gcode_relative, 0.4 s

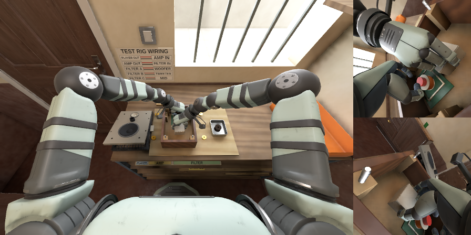R 458 -15 58, 1 0 -100, -8 100 0, 36, tips 13 6 105, 12 73 105, 5 36 62, -8 33 55. L 541 -12 74, 19 0 -98, -1 100 0, 13, tips 17 -23 91, 14 -59 92, 6 -38 52, -8 -36 47. Base. Head 0 55. Camera 129 0 636, 57 0 -82, 0 -100 0

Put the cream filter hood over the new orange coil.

T1 G91 G1 X0.7 Y-1.0 Z25.7 A0.0 B0.0 C0.0 S18.2
T1 M100 (thumb) 1.0 13.3 -1.0
T1 M100 (index) 0.9 -11.7 -0.1
T1 M100 (middle) 0.0 -0.3 -3.6
T1 M100 (ring) 0.0 -0.1 -2.5
T2 G91 G1 X4.4 Y32.9 Z67.7 A-0.6 B2.1 C8.3 S26.4
T2 M100 (thumb) -2.3 6.6 -0.3
T2 M100 (index) -0.4 -5.0 -0.3
T2 M100 (middle) 0.0 1.6 7.8
T2 M100 (ring) 0.0 1.6 5.6
